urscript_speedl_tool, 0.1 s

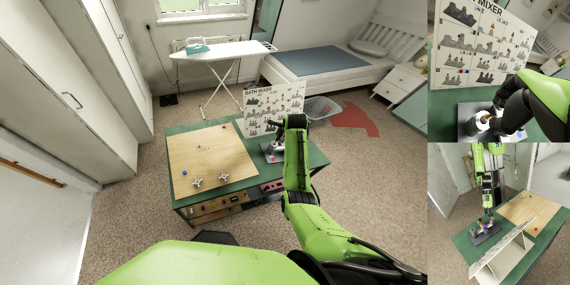R 337 572 475, 0 100 0, 47 0 88, 26, tips 15 26 124, 24 67 126, 7 67 125, -10 40 66. Base. Camera 734, 0 80 60, 100 0 0

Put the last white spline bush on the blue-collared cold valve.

speedl(in_tool([0.000, 0.000, 0.000, 0.00, 0.00, 0.00]), a=5)
rq_move(186)
set_thumb([0.000, 0.000, 0.000])
set_index([0.000, 0.000, 0.000])
set_middle([0.000, 0.000, 0.000])
set_ring([0.000, 0.000, 0.000])
set_base([0.000, 0.000, 0.12])
